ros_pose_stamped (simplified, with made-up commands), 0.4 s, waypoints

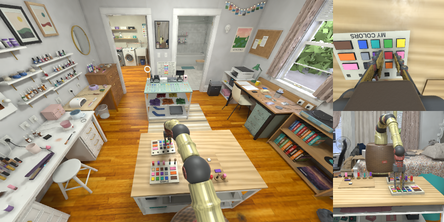R 797 -39 47, -1 0 -100, -12 -99 0, 34. Base. Camera 68 169 1092, 76 -20 -62, -25 -97 0
pose: {position: {x: 0.7971, y: -0.0394, z: 0.0474}, orientation: {x: 0.998, y: -0.059, z: -0.004, w: 0.000}}
gripper: {position: 0.0342}
base: {forward: 0.0000, left: 0.0000, turn_left: 0.000}

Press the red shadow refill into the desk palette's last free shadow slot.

pose: {position: {x: 0.7997, y: -0.0190, z: 0.0359}, orientation: {x: 0.998, y: -0.060, z: -0.004, w: 0.003}}
base: {forward: 0.0006, left: -0.0002, turn_left: 0.000}
